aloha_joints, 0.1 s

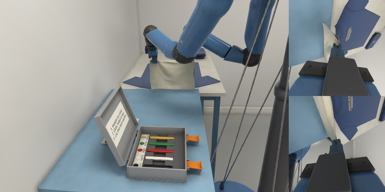R joints -14 -4 124 -34 -108 -27, 431 -249 220, 25 -48 -84, 39 -74 55, 3. L joints -29 33 73 18 -78 57, 613 -154 220, 26 -48 -84, 39 -74 54, 3. Torso joints 821. Base. Camera -148 932 579, 57 -72 -41, -80 -60 -7
[-0.504, 0.568, 1.273, 0.309, -1.354, 0.996, 0.03, -0.250, -0.075, 2.172, -0.594, -1.888, -0.480, 0.03, 0.821, 0.000, 0.000, 0.000]

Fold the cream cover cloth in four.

[-0.477, 0.503, 1.315, 0.322, -1.348, 0.966, 0.06, -0.330, -0.111, 2.132, -0.598, -1.866, -0.374, 0.06, 0.821, 0.000, 0.000, 0.000]
